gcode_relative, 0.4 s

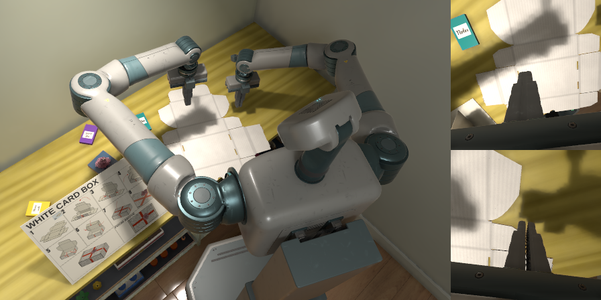R 659 -104 63, -1 0 -100, 0 -100 0, 3. L 605 135 225, -1 0 -100, 0 -100 0, 0. Base. Camera -229 350 1367, 45 -22 -86, -30 -95 8

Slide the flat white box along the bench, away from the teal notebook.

T1 G91 G1 X-0.6 Y2.8 Z-13.1 A0.0 B0.1 C0.0 S0.0
T2 G91 G1 X24.6 Y53.8 Z-76.0
